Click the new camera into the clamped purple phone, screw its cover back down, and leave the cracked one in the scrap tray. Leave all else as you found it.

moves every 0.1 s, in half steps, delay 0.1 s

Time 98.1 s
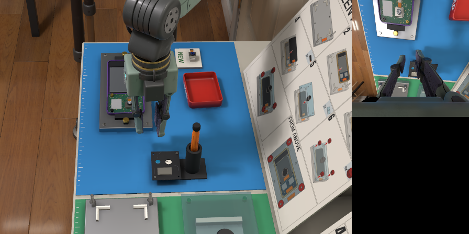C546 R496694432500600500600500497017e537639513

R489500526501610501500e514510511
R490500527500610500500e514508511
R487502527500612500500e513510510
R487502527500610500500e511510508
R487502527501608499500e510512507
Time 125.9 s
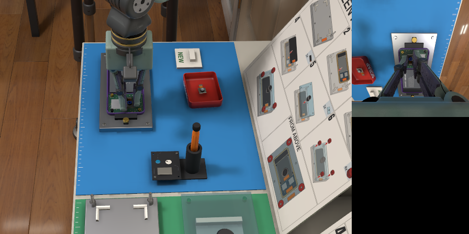C546 R487701454500600500400500494012e546645522

R503466486500446500540
R505480477500418500540
R507492473500400500540e487486487
R507498473500392500540e489482492
R508498472500388500534e489482492
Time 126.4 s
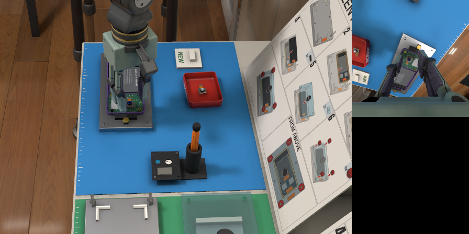C546 R488695449500600500423500436046e543640519

R508498472500390500500e486490486
R507498470499390499500e486492486
R505500472499390499500e487488490
R508500472500390500500e486488489
R508498472499390501500e486488489
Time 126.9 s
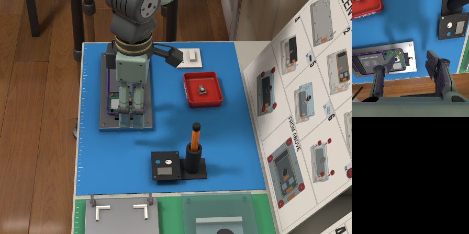C546 R490695441500600500511500401075e539637516

R507500470500390500500e484492487
R507500470499390499500e483490486
R507500470499390499500e482486487
R508498472500390500500e483490489
R507498470499388501500e483490489
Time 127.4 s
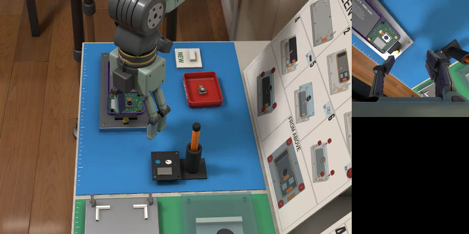C546 R492695434500600500589500455075e535634512

R508500472500390500500e482492487
R508500472499392499500e482492487
R510498473499390499500e482492487
R513500473499392499500e482494487
R521502467499392501500e480496486
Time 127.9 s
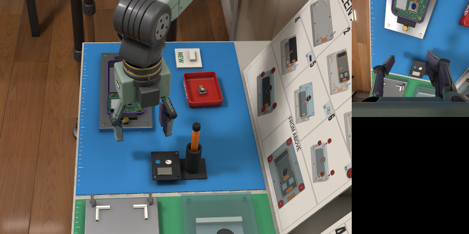C546 R494694426500600500587500549075e530633509

R528504463499392501500
R534504463500392500500
R534506466500396500500e477504483
R527514473499420499500
R517518483499448499500
